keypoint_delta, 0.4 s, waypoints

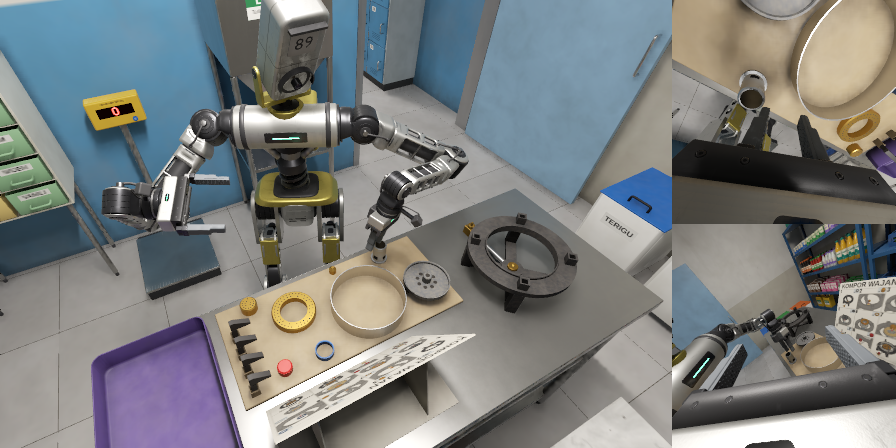R -250 544 600, 99 10 9, 6 28 -96, 110. L 108 822 735, -23 97 -8, -59 -20 -79, 40. Base. Camera 946, 0 71 70, 100 1 0

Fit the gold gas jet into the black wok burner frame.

R500500500 L354533468557518514550495521 B500500500
